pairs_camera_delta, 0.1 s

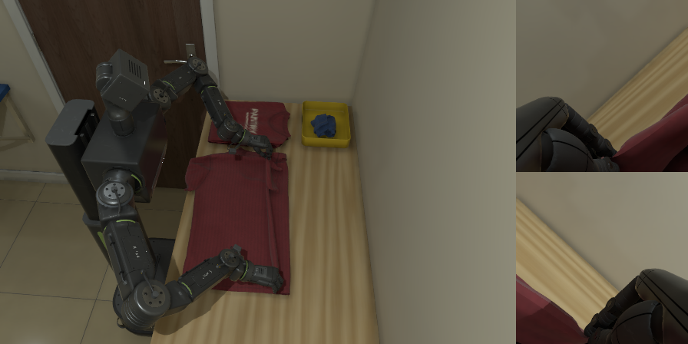R 58 357 1289, 38 63 68, 92 -19 -34, 0, tips 11 37 104, 18 41 105, 3 42 106, -11 38 102, -24 39 92. L 39 -63 1620, 38 62 68, -92 19 34, 0, tips 13 -34 105, 18 -45 106, 3 -40 106, -10 -38 102, -24 -40 92. Base. Camera 1265, 1 -65 -76

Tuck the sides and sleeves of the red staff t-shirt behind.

R: position x=-6 y=+10 z=+12 rotation rx=+0.0 ry=+3.0 rz=-2.6 thumb thumb_x=+8 thumb_y=+39 thumb_z=-28 index index_x=-4 index_y=-24 index_z=-14 middle middle_x=+2 middle_y=-15 middle_z=-8 ring ring_x=+0 ring_y=+0 ring_z=+0 little little_x=+0 little_y=+0 little_z=+0 | L: position x=-10 y=+16 z=+19 rotation rx=-0.5 ry=+2.8 rz=-2.4 thumb thumb_x=+7 thumb_y=-41 thumb_z=-28 index index_x=-4 index_y=+27 index_z=-14 middle middle_x=+2 middle_y=+12 middle_z=-8 ring ring_x=+0 ring_y=+0 ring_z=+0 little little_x=+0 little_y=+0 little_z=+0 | base forward=+0 left=+0 turn_left=+0.0
